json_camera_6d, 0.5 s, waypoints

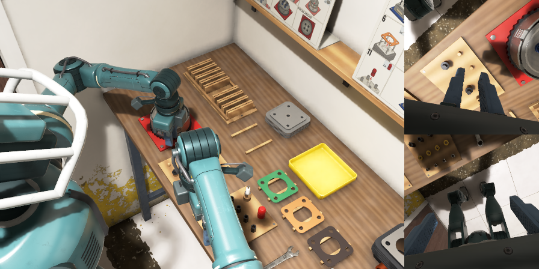R -6 160 870, 0 66 75, 32 71 -63, 110. L -89 10 1243, 1 66 75, 34 -71 62, 22. Base. Camera 1047, 0 -66 -75
{"right": {"position": [-0.006, 0.160, 0.870], "rotation": [0.948, -0.242, 0.206, 0.317, 0.712, -0.627], "gripper": 0.110}, "left": {"position": [-0.089, 0.010, 1.243], "rotation": [-0.942, -0.244, 0.230, 0.335, -0.712, 0.617], "gripper": 0.022}, "base": [0.000, 0.000, 0.000]}

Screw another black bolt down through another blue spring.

{"right": {"position": [-0.006, 0.160, 0.869], "rotation": [0.948, -0.241, 0.206, 0.317, 0.712, -0.627], "gripper": 0.110}, "left": {"position": [-0.079, 0.067, 1.233], "rotation": [-0.904, 0.326, -0.277, -0.428, -0.675, 0.601], "gripper": 0.022}, "base": [0.000, 0.000, 0.000]}
